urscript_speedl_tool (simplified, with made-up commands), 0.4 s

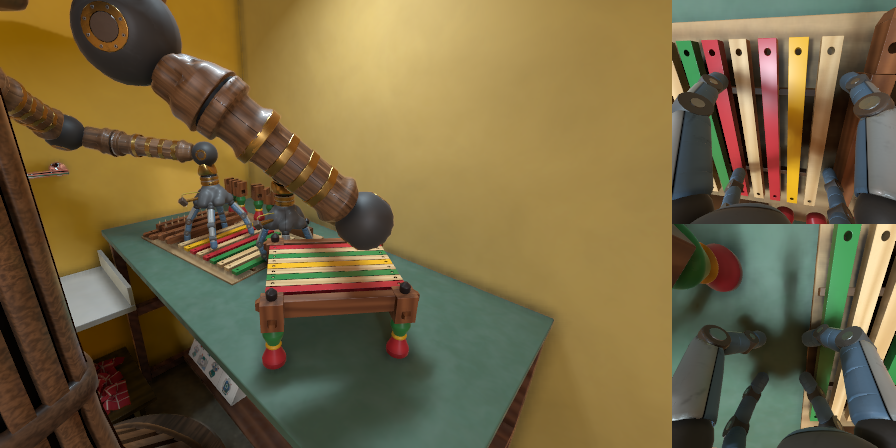R -143 485 931, 0 100 0, -17 0 99, 76, tips 0 -48 179, 48 0 179, 0 48 179, -48 0 179. L -401 475 1075, 11 99 -8, -98 9 -17, 195, tips 0 110 179, 110 0 179, 0 -110 179, -110 0 179. Base. Camera 517, 1 37 93, 100 -3 0

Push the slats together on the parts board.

right: speedl(in_tool([0.024, 0.022, 0.000, 0.00, 0.00, 0.00]), a=5)
right: rq_move(155)
right: set_thumb([0.000, 0.000, 0.000])
right: set_index([0.000, 0.000, 0.000])
right: set_middle([0.000, 0.000, 0.000])
right: set_ring([0.000, 0.000, 0.000])
left: speedl(in_tool([0.028, -0.028, 0.006, 0.00, 0.00, 0.00]), a=5)
left: rq_move(0)
left: set_thumb([0.000, 0.000, 0.000])
left: set_index([0.000, 0.000, 0.000])
left: set_middle([0.000, 0.000, 0.000])
left: set_ring([0.000, 0.000, 0.000])
set_base([0.000, 0.000, 0.000])
